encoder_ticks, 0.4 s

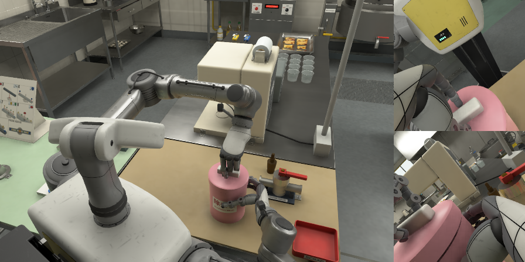R joints 25 57 -60 132 -16 -24 147, 484 -35 112, 1 97 -26, 100 -1 0, 104, tips 7 -26 126, 25 103 136, 7 102 136, -11 101 132. L joints 93 36 -67 101 137 -91 -81, 470 -15 198, 0 0 -100, 98 21 0, 19, tips 15 -26 134, 17 -74 135, 7 -48 69, -11 -45 63. Torso joints 681. Base. Camera -130 -356 854, 64 49 -59, 59 -81 -4
2327,2698,1369,3555,1868,1780,3717,104,7,-26,126,25,103,136,7,102,136,-11,101,132,3112,2459,1286,3197,3603,1017,1128,19,15,-26,134,17,-74,135,7,-48,69,-11,-45,63,681,0,0,2048

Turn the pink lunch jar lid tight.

2324,2696,1371,3553,1865,1785,3715,98,0,-7,131,24,79,137,6,83,134,-11,96,132,3128,2497,1296,3213,3619,1069,1220,23,14,-23,134,17,-78,135,7,-47,79,-11,-43,71,682,0,0,2048
